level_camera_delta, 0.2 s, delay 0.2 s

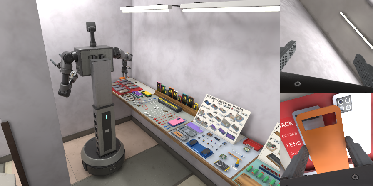R -214 851 2560, 0 100 0, 57 0 -82, 68. L -895 419 1886, -49 -83 -26, 87 -50 -4, 110. Base. Camera 1790, 1 40 92, 100 -2 0

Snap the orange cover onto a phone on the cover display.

R497500502500500500490 L496500503500500500500 B535500499
